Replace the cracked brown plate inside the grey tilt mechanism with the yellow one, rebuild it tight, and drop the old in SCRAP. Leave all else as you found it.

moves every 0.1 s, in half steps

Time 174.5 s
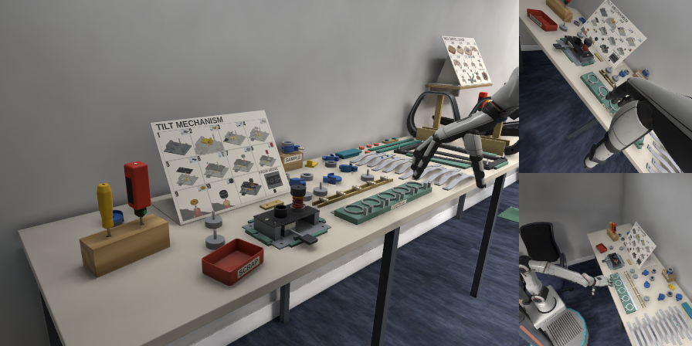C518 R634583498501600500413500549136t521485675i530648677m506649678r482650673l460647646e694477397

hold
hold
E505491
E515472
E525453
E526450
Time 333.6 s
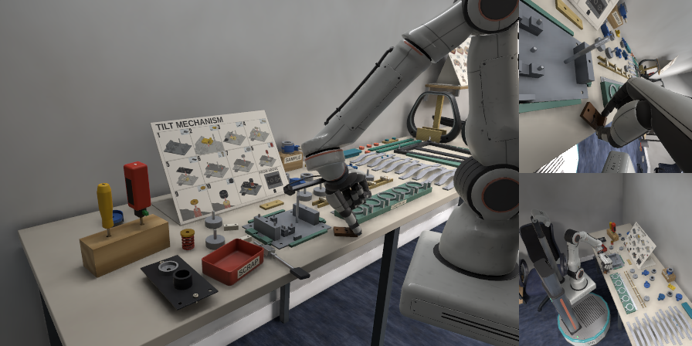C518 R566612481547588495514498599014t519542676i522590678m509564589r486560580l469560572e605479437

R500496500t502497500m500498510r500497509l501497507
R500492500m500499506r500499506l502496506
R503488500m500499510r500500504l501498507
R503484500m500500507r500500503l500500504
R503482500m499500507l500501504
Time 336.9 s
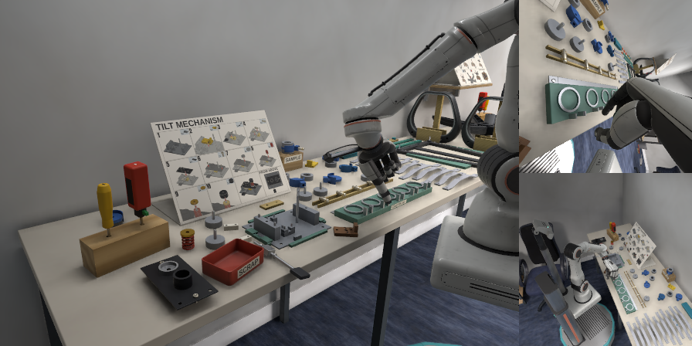C518 R595599507547588495514498599019t521539676i523595678m507561605r486557594l470555584e642477459

Rm499500500 B485451500
Ri501500499 B488460500
Rm499500500 B491471500
Ri501500500m499500500 B494484500
Ri501500501
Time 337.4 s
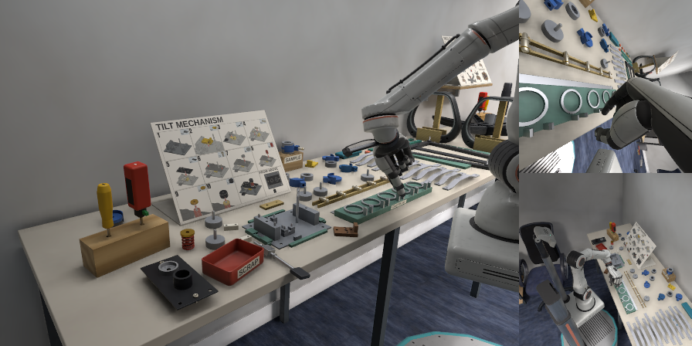C518 R608599519547588495514498599018t521539676i525595678m506561605r486557594l470555584e657477473

Rm499500500
hold
hold
Rm499500500
Ri501500499
hold
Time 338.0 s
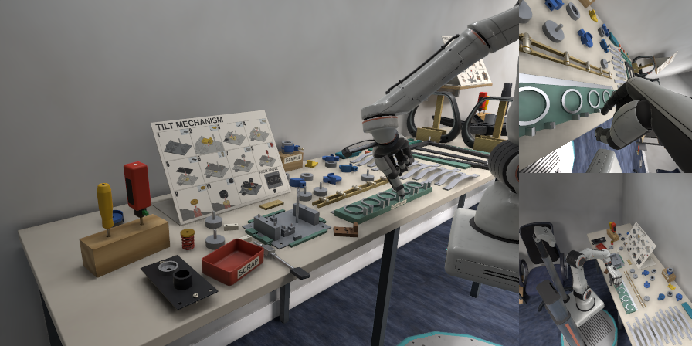C518 R607599519547588495514498599018t521539676i527594678m505561605r486557594l470555584e657477473

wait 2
Rm499500500
R499500506500498500500
R494498515500496503500
R488498533499492506500
R482496553500484510500
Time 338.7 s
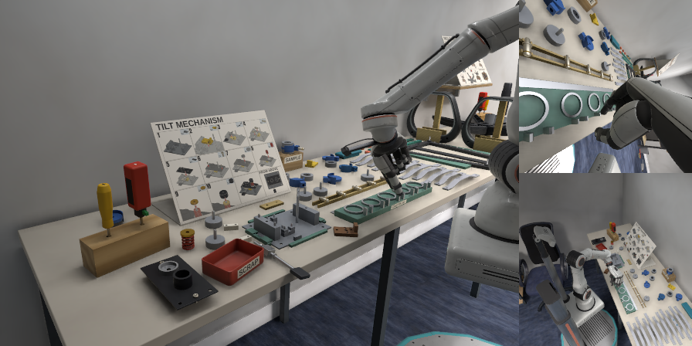C518 R606599522546589497511498599018t521539676i527594678m504561605r486557594l470555584e657477473

R472496574501478514500
R466496589501474517500i500500501m499500500
R462496600499470518500
R460494604501470520500i501500500
R460494604501470520500m499501500
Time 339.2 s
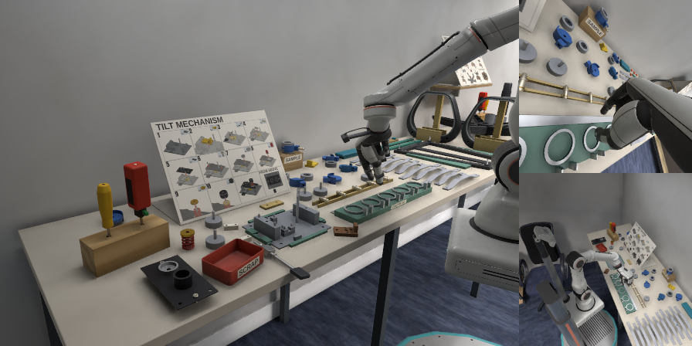C518 R596598546533594504487501599018t521539676i528595679m504561605r486557594l470555584e659477474

R460494604501470520500
R462494603499470521500
R460494604496470521500m499500501
R462494600498472520500
R467496593499474518500
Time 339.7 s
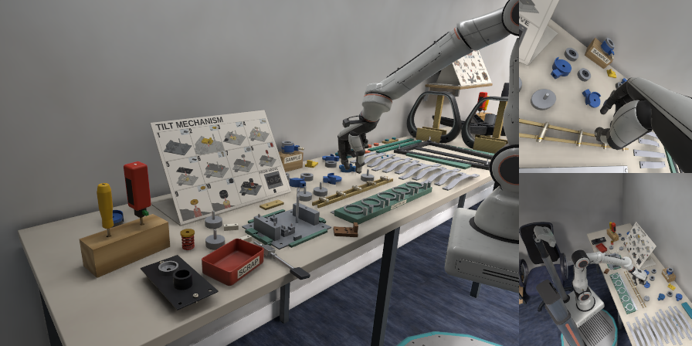C518 R584598574516599505460502592018t521539676i529595678m503562605r486557594l470555584e654478482

R471494585498476517500i500500501m499500500
R475494574498480514500i501500500
R477494564497484513500m498500500
R479494560496484511500
R481496562498484510500
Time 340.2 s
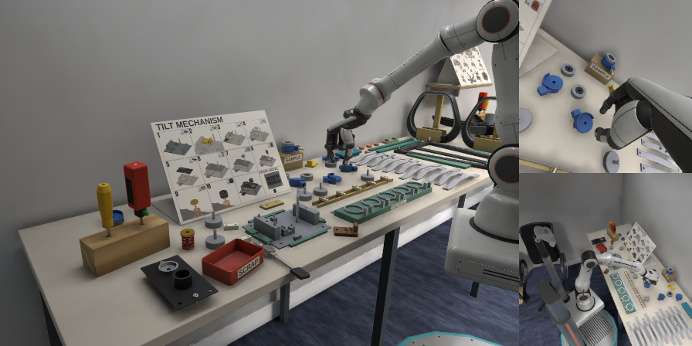C518 R576597593505600502444501583018t521539676i531595678m501561605r486557594l470555584e648482494

R481498562496484511500
R476498563496484511500
R473496571494480512500
R467496580492476512500r499500500
R465498587490476513500
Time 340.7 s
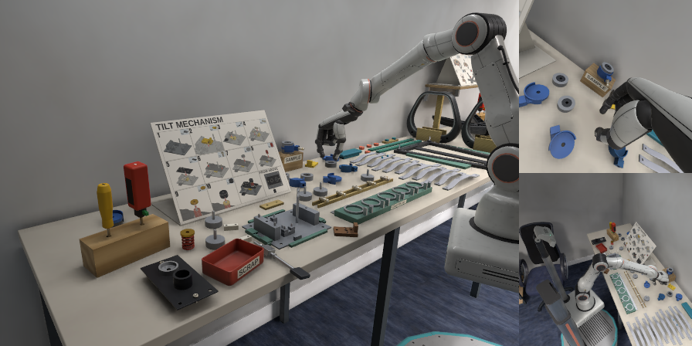C518 R569597611498600496430501571018t521539676i531595678m501561605r486557594l470555584e642490512

R465498587490476513500
R467498586490476513500
R469502574492478512500
R474510560490482510500
R476512553492484509500
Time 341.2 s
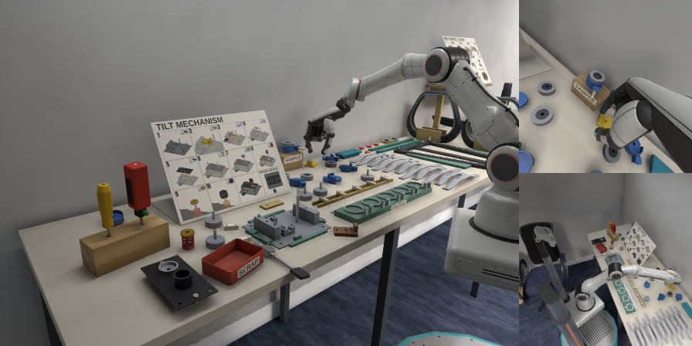C518 R560598632492598485416501554018t521539676i531595678m501561605r485557594l470555584e636511536

R482520545493484508500
R487526531493486508500
R493524516495492507500
R498518504
R500506497501500502500
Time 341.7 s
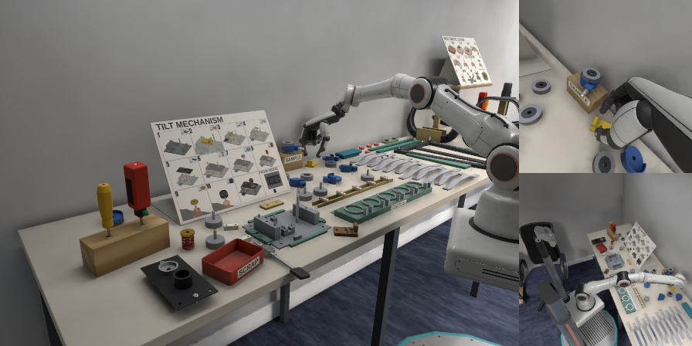C518 R557604640489597478411500546018t521539676i531595678m501561605r485557594l470555584e634530548

hold
R500496497500500500500
hold
hold
Rr499500500
R500498497
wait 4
R499496496l501500500
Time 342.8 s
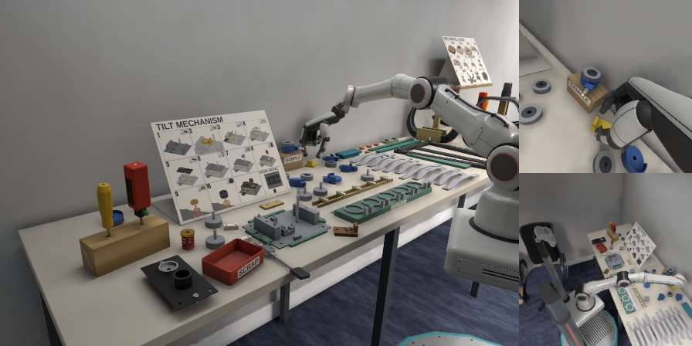C518 R557604640489597478411500546018t521539676i531595678m501561605r484557594l469555584e634530548

hold
hold
R502498496
hold
hold
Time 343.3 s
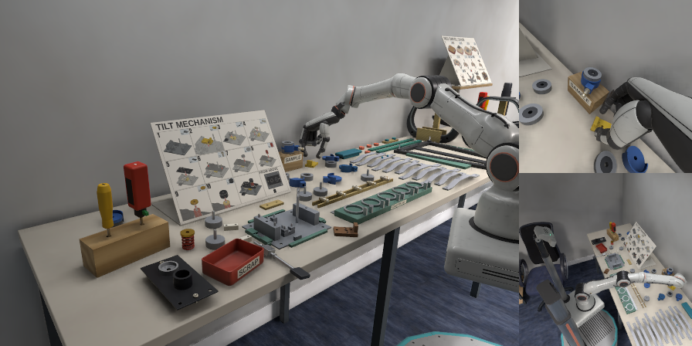C518 R557604639489597478411500546018t521539676i531595678m501561605r484557594l469555584e633529547

hold
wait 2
R499498496
R496498495
R494500492500498500500
R492504491
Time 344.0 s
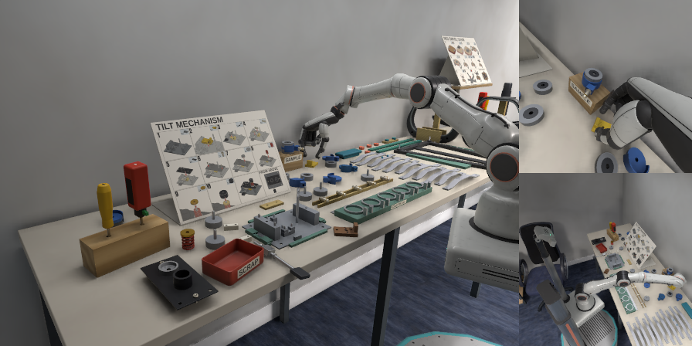C518 R556605638489597478411500545018t521539676i531595678m501561605r484557594l469555584e633529547

R491508489
R491510489501498502500
R494514489
R498518494
R499518496
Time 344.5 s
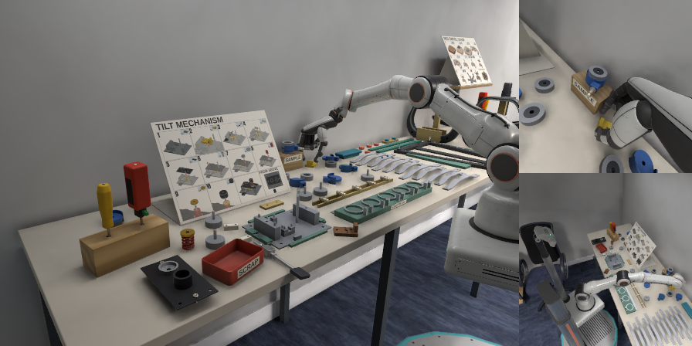C518 R554609637489597478410500544018t521539676i531595678m501561605r484557594l469555584e632529547

R499518496
R499510496
R500506497
Rr501500500
hold
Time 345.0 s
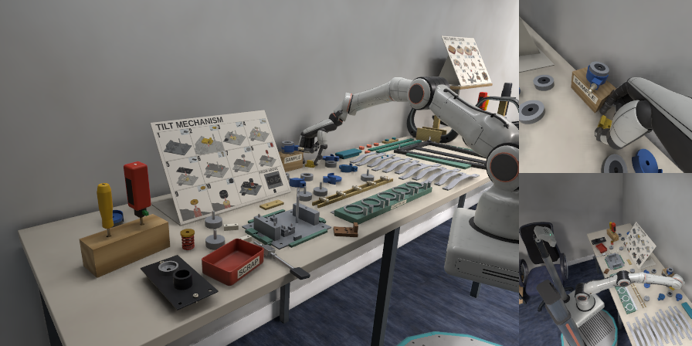C518 R554612637489597478410500544018t521539676i531594678m501561605r485557594l470555584e632530547

Rt501502500i499504500
Rt501505500i499502500
hold
Rt500504500i499502500
Rt500503500
Rt500503500
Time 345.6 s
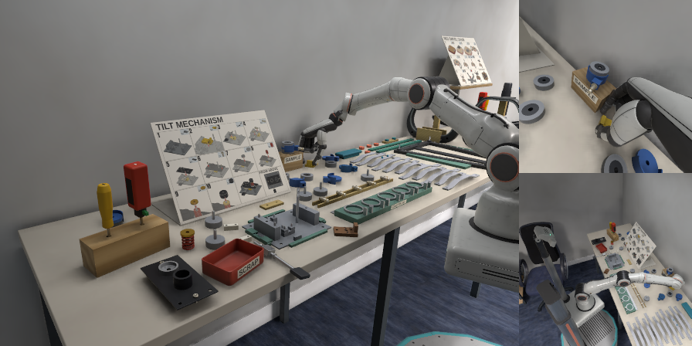C518 R554612637489597478410500544012t522545676i530595678m501561605r485557594l470555584e632530547

Rt500503500i499507500
Rt499503500
Rt499503500i499507500
Rt500503500i500507501
Rt500503500i500507501
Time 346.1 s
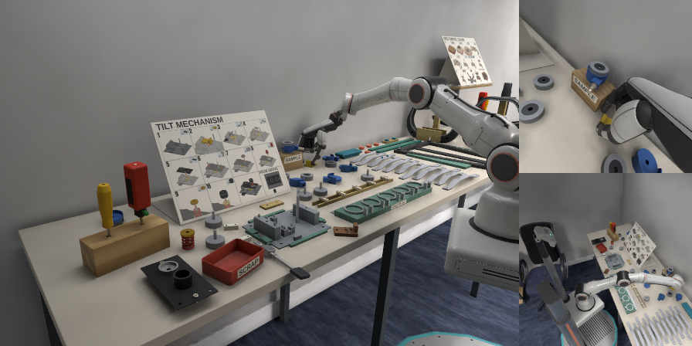C518 R555612637489597478410500544011t521549676i530601678m501561605r485557594l470555584e632530547

Rt500503500r499500500
Rt500503500i500506500
Rt500503500
Rt500503500i500506500
Rt500503500
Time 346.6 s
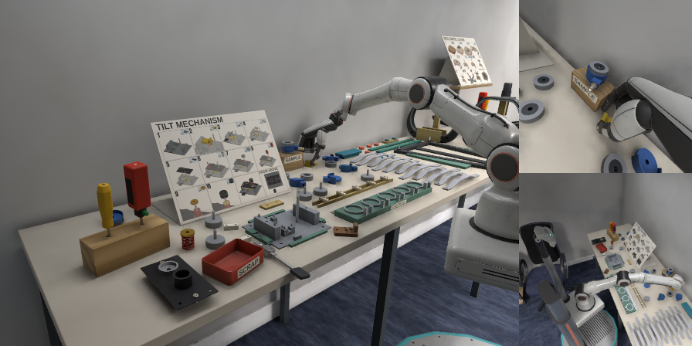C518 R555612637489597478410500544008t522554677i529604678m501561605r484557594l470555584e632530547

Rt500503500
Rt500503500i500505500
Rt500503500
Rt500503500i500505501
Rt500503500i500505501
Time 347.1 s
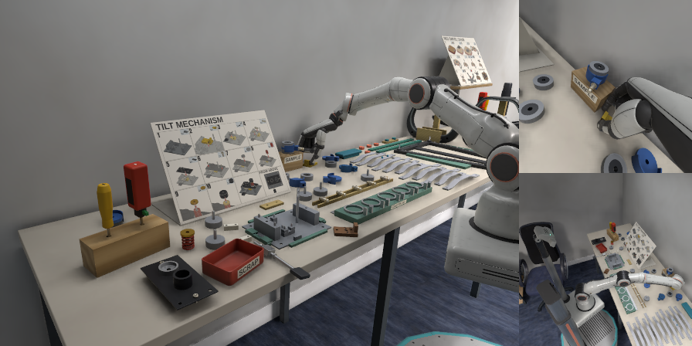C518 R555612637489597478410500544004t522558677i529606678m501561605r484557594l470555584e632530547

Rt500501499i501502500r500500499
Rt500504498i501497499m500501497r500500496l501501498
Rt500508497i501493499m501499495l501501496
Ri501493499m501499495r500500496
Ri499495500m502499495r500501496l501501496
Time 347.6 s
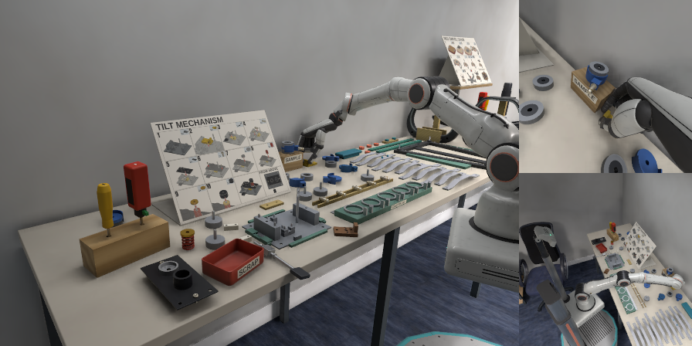C518 R554611637489597478410500545000t522566674i529599677m502561600r485557590l469556581e632530547

Rt500503499i498497500m503499495r500501496l501501497
R499496496i497498500m503500495r500501496l501501497
R500492497t500503500m503500495r500501496l500501497
R502488499t500499501i497502500m502500496r500501496l500501497
R502486499t500496502i498504501m502501497r500501496l500501497
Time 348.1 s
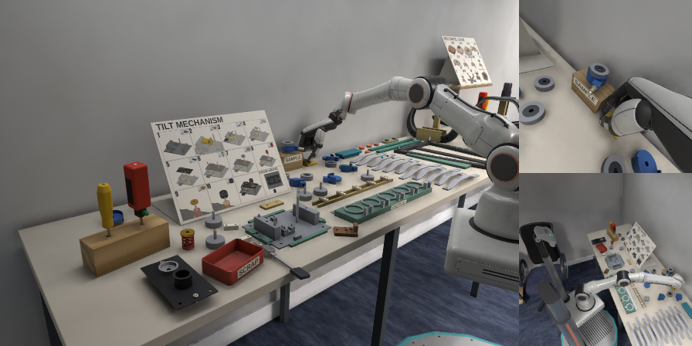C518 R554610637489597478410500544000t522568674i525598677m506560592r485558584l469559575e632530547

R500484497t499491503i497505501m501501513r501499510l501497509
R500484497i498501501
R500488497i498499500m501501511l501498508
R500492497i499497500r500500502
Ri499496500
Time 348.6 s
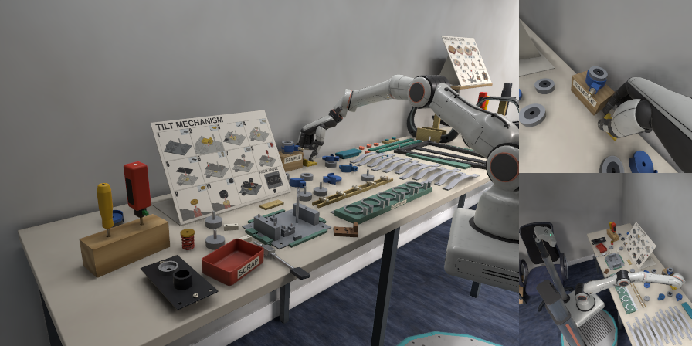C518 R554608637489597478410500544000t521560677i522600678m508561605r486557594l470556584e632529547

hold
Ri499496500m501501500
Ri499496500
R503498497i499496500
Ri499495500
Ri500495500
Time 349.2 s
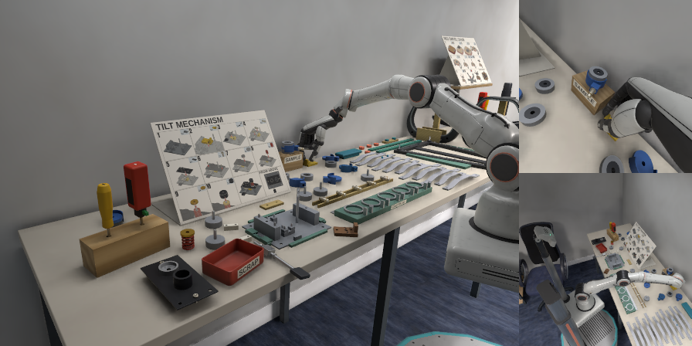C518 R554608637489597478410500544000t521560677i521595678m509562605r486557594l470556584e632529547

Ri500494500
Ri500494500
Ri500494500
Ri501494500
Ri501494500
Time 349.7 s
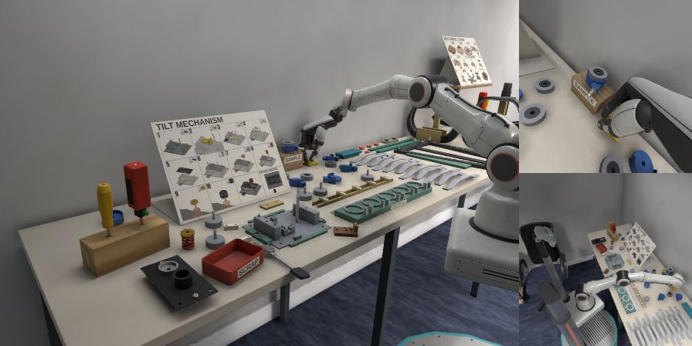C518 R554608637489597478410500544000t521559677i522586678m509562605r486557594l470556584e632529547

Ri501494500
R500496497t500489500i500501500
R500492497t500483500i499508500
R502490499502502499500t500481500i498513500
R500486500503506497500i499510500
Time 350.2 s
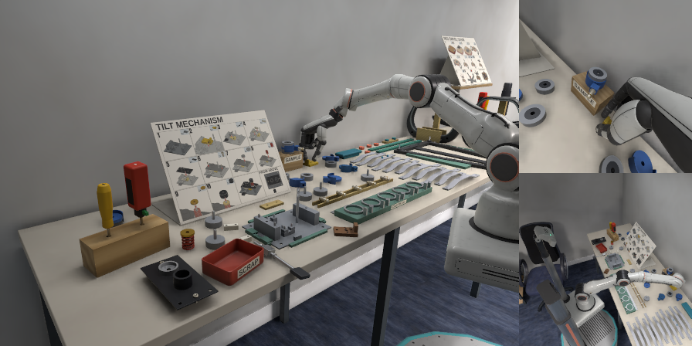C518 R554607637489597479410500545010t521544677i522589678m509562605r486557594l470556584e632528546

R497486503506516498500
R492488506509526495500
R491492508512532493500
R489496509514536489500
R491496508512532490500
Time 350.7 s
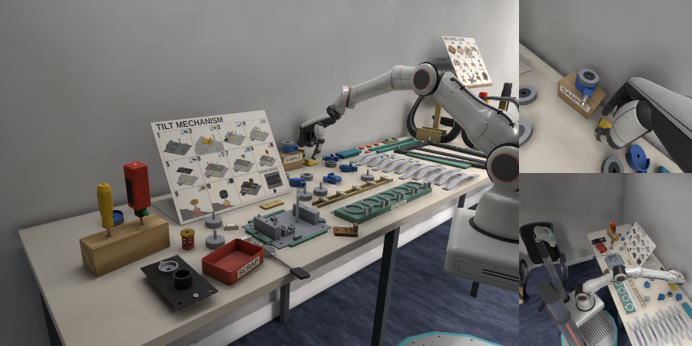C518 R552605639491599488424500565018t521539677i522594678m509562605r486557594l470556584e631518539

R494494505509522492500
R497494503506514495500
hold
hold
hold
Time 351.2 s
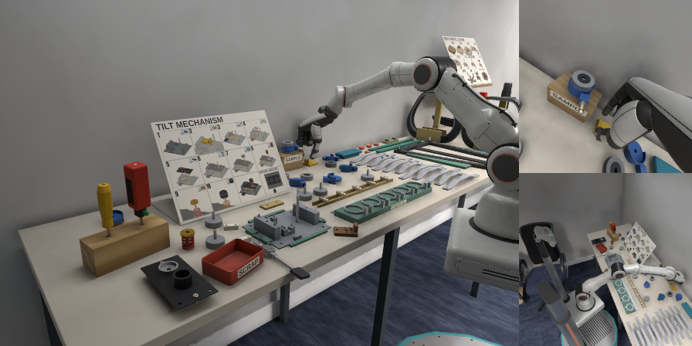C518 R552605641493600494432500573018t521539677i522594678m509562605r486557594l470556584e629515536

hold
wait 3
R502500499500498500500
R502502499500496500500
R503506500500496500500
R503510500500496500500
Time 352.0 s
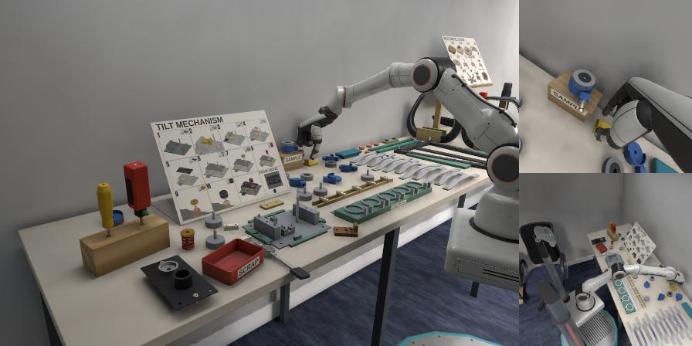C518 R552606641494600494430500572018t521539677i522594678m509562605r486557594l470556584e629516537

R503516497500494500500
R503518497
R503518497
R502514499
R502508499
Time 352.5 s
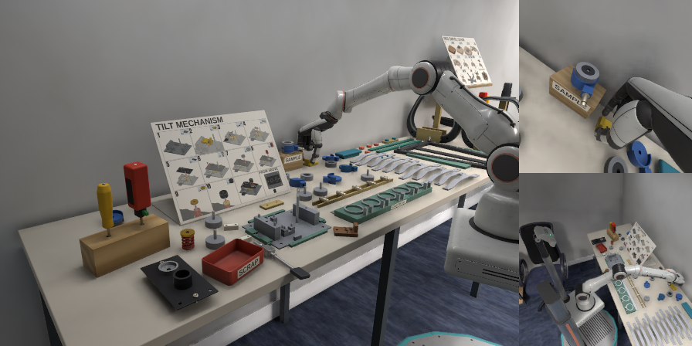C518 R552611641494600493428500570018t521539677i522594678m509562605r486557594l470556584e629518538

R502504499
hold
hold
Rt500504500i500496500
Rt500506500i500494500
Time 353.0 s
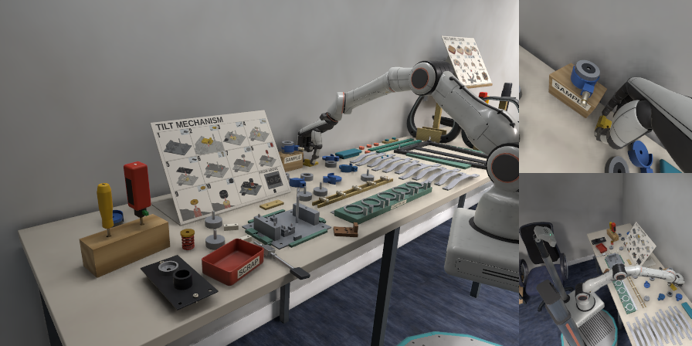C518 R552612641494600493428500570017t521539677i522593678m509562605r486557594l470556584e629518539

Rt500506500i500494500
Rt500505500i500493500
Rt500505500i501494500
Rt500502499i500497499
Rt501506498i501493497m500500498r500500498l501500498
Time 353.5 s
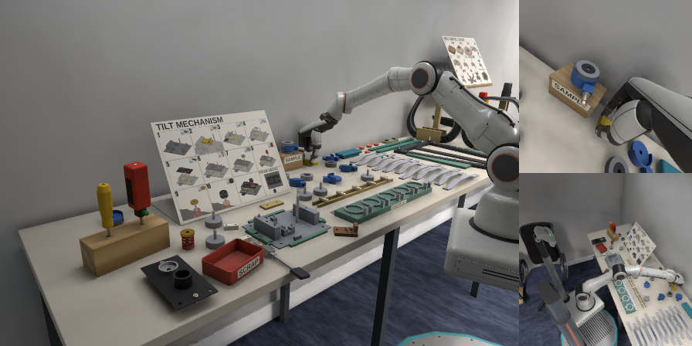C518 R552611641494600493428500570009t521545677i522587679m509562605r486557594l470556584e629518538

Rt501510497i501490496m500499495r500500496l501501496
Rt501512497i502489497r500500496
R500494497m500500495r500500496l501501496
R500492497m500500495r500500496l501501497
R500488497r500500496l501501497
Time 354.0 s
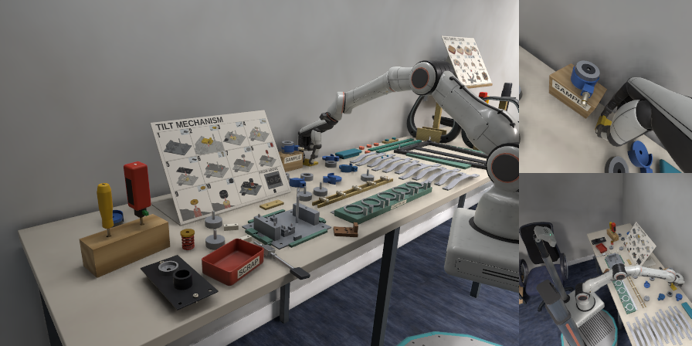C518 R552611641494600493428500570007t521545677i522586678m509562599r486557588l470557579e629518538

R502486499m500500496r500501496l500501497
R502484499m500500496r500501496l500500497
R502484499m500500496r500501496l500501497
R500488497m500500496r500501496l500501497
R500492497500498500500
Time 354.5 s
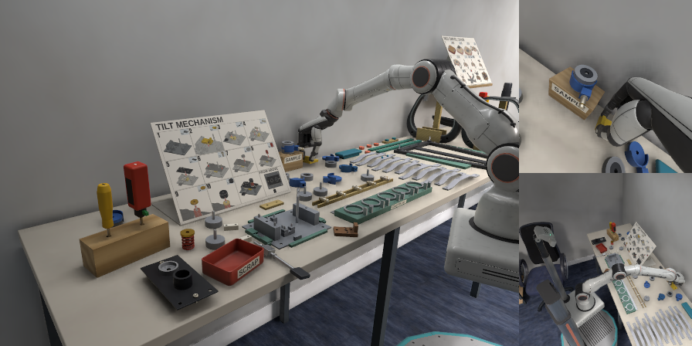C518 R552608641494600494428500570007t521545677i522586678m510562592r486558582l470558574e629517538

Rm500501497r499502498l500501498
hold
hold
Rm500501499r500502499
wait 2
R502490499501504502500
R500482497501508502500
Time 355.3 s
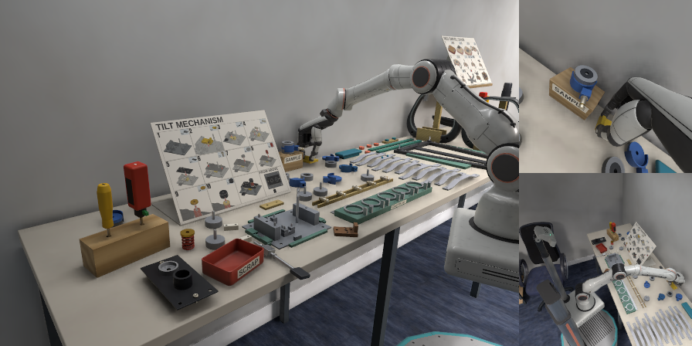C518 R552607641494600494428500570008t521545677i522586678m510564589r486561579l469559572e629516538

R500466497500516500500
R500454497500526497500
R500438497502538499500
R499432493500546497500
R500430490500550497500
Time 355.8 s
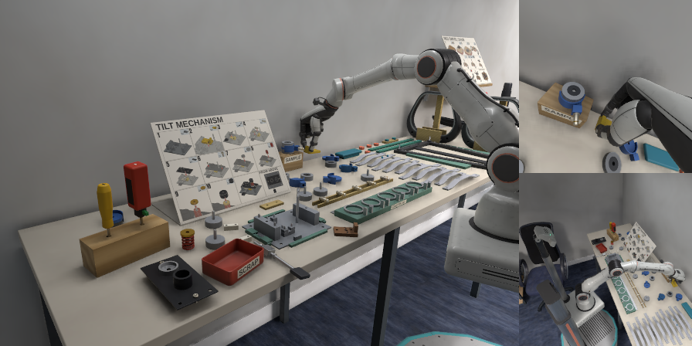C518 R552595641492600495451500587008t521545677i522586678m510564589r486561579l469559572e629509531

R499436483500550497500
R502452468500550497500
R505464452500552497500
R505478437500552497500
R505488427499552496500
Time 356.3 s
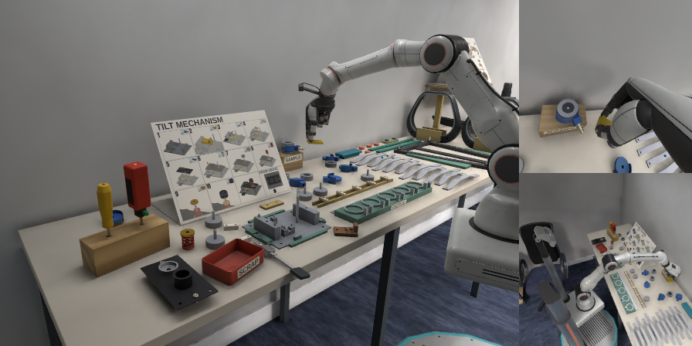C518 R553583632490599500497500600008t521545677i522586678m510564589r486561579l469559572e627500519

R507494423499552496500t502511497
R507494423499552496500
R507494423497554497500
R507494420496554495500
R507496420496554495500
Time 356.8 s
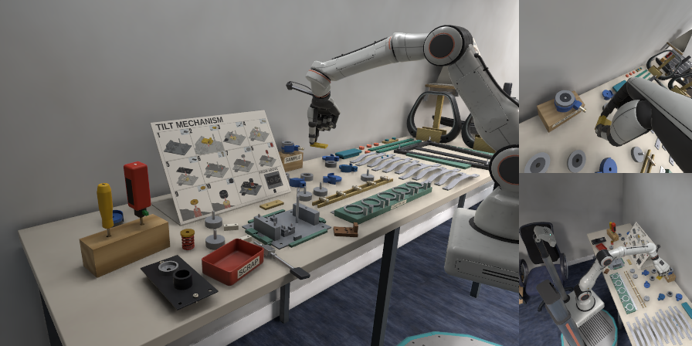C518 R554582611491600504545500589008t522546676i522586678m510564589r486561579l469559572e624496509

R507496423497552497500
R507496423496552498500
R507496423495552497500
R507496423495552497500
R507498423495552497500
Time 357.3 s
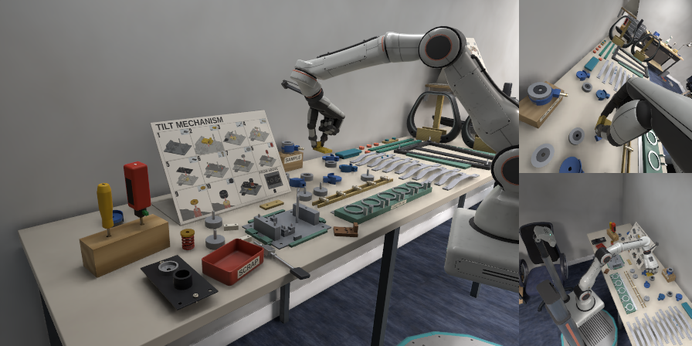C518 R556580591494600507582501557008t522546676i522586678m510564589r486561579l469559572e618497505

R508496421496554498500
R507496423496552498500
R508496421496552498500
R507496423496554498500
R507496423494554499500
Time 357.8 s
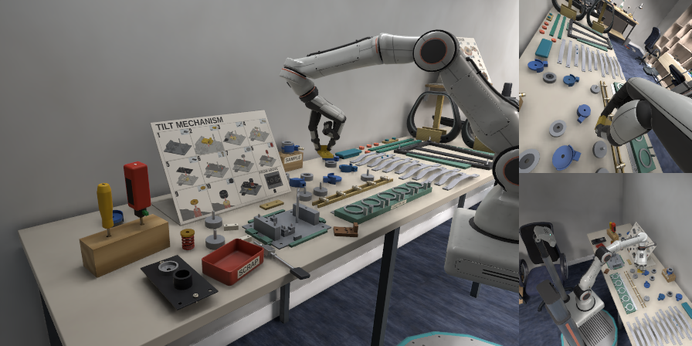C518 R558579571497600509599502511008t522546676i522586678m510564589r486561579l469559572e613499503

R507498423494554499500
R508496421494554499500
R507496423497552500500
R508496424497552500500
R508496421496554501500
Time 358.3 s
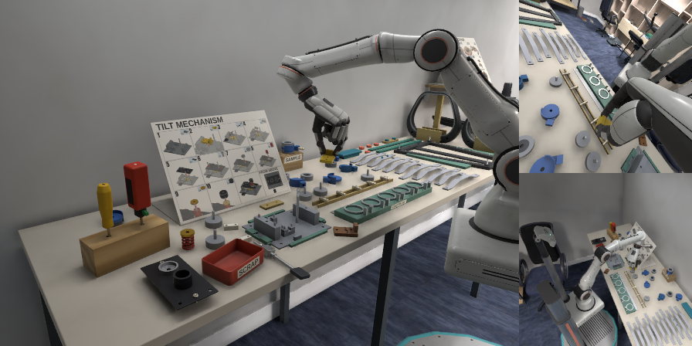C518 R559578551501600509593503463008t522546676i522586678m510564589r486561579l469559572e614498501

R508494424496554501500
R509494426496552501500
R507496432496546501500
R506496444496538501500
R506496459496528501500
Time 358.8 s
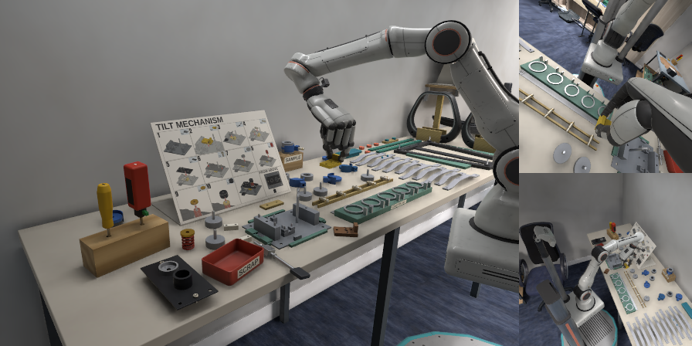C518 R561577533504600508568503426008t522546676i522586678m510564589r486561579l469559572e619493498

R504496476497518503500
R503498487
hold
R502498499497500500500
hold
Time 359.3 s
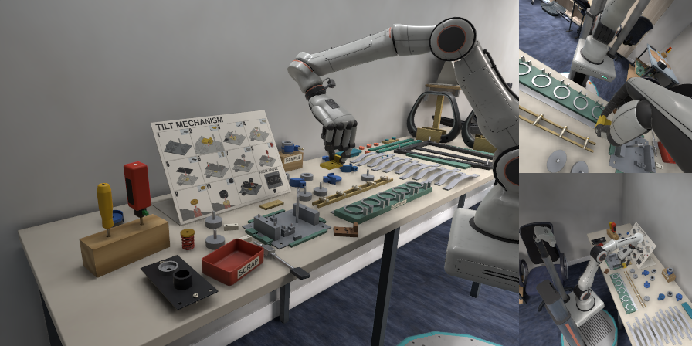C518 R561577529504600506562502421008t522546676i522586678m510564589r486561579l469559572e621492497

hold
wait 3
R503500500
R504500502
hold
hold
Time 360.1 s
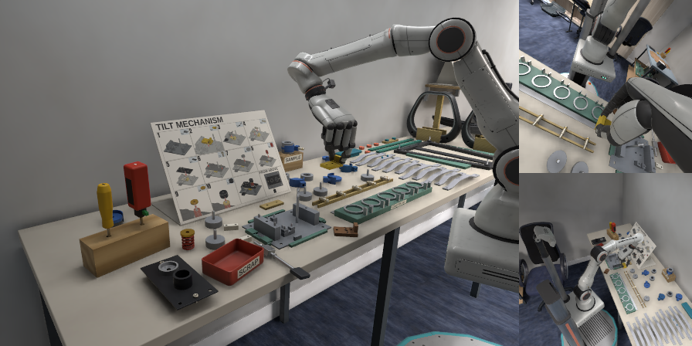C518 R561577529504600506562502421008t522546676i522586678m510564589r486561579l469559572e621492497

hold
B501503500
B503511500
B506524500
B510537500
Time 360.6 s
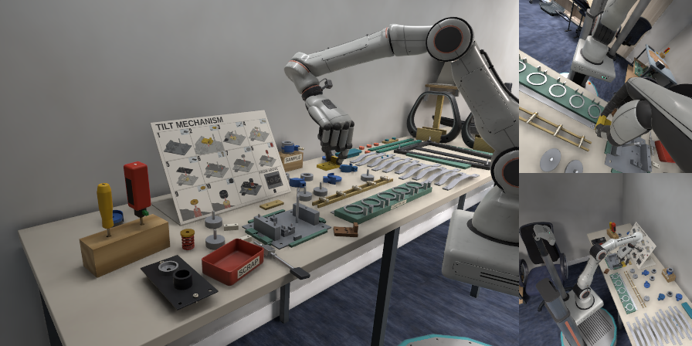C518 R557577525504600505561502421008t522546676i522586678m510564589r486561579l469559572e617492494

B513547500
B516555501
B516559501
B516559501
B515556500
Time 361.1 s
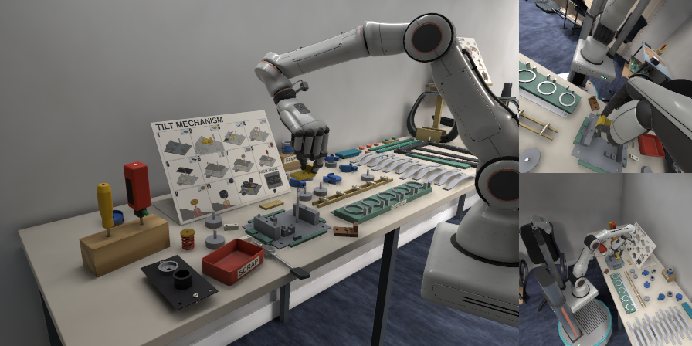C518 R534577501504600506562502421008t522546676i522586678m510564589r486561579l469559572e596492472

B514549500
B512541500
B509530501
B504516500
hold
